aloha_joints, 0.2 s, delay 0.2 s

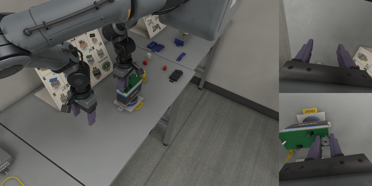R joints 46 2 -95 90 -84 -43 173, 243 57 146, 0 0 -100, -8 100 0, 25. L joints 71 67 -123 124 -49 -32 48, 243 312 173, 0 0 -100, 100 0 0, 65. Torso joints 647. Base. Camera -190 706 858, 34 -64 -69, -84 -54 8
[1.237, 1.163, -2.140, 2.168, -0.850, -0.567, 0.830, 0.69, 0.811, 0.033, -1.650, 1.575, -1.465, -0.756, 3.026, 0.26, 0.647, 0.000, 0.000, 0.000]

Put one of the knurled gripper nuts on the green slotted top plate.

[1.239, 1.165, -2.139, 2.172, -0.854, -0.567, 0.832, 0.69, 0.895, 0.018, -1.747, 1.595, -1.400, -0.678, 2.892, 0.42, 0.646, 0.000, 0.000, 0.000]
